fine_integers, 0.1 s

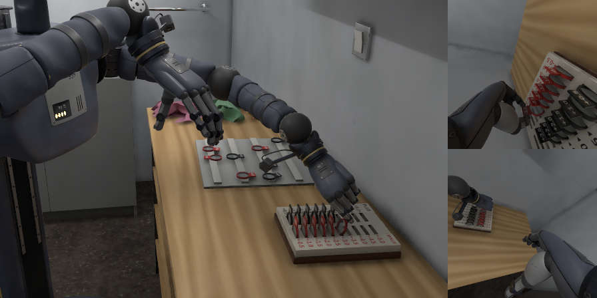R 495 -119 313, 0 0 -100, 100 0 0, 96, tips 15 -12 123, 21 106 124, 4 106 125, -13 107 122, -28 104 102. L 763 125 76, 52 28 -81, -50 87 -2, 8, tips 14 -30 124, 15 -63 126, 7 -44 65, -10 -42 57, -22 -41 52. Base. Camera 873 -847 627, -36 85 -39, 92 40 3
49513,-11938,31338,-22211,-22216,4,9600,1495,-1204,12306,2111,10564,12424,395,10632,12533,-1254,10668,12163,-2814,10435,10223,76298,12517,7642,-6539,24326,1861,830,1448,-3044,12397,1533,-6317,12554,666,-4432,6474,-981,-4221,5734,-2181,-4136,5175,0,0,0

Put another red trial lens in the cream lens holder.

49509,-11937,31338,-22213,-22217,4,9600,1492,-1200,12307,2112,10562,12425,393,10631,12533,-1256,10666,12164,-2816,10434,10224,75578,12014,7503,-6541,24344,1862,0,1556,-3390,12349,1583,-5915,12454,662,-4441,6476,-993,-4157,5801,-2128,-4095,5252,-1,0,1
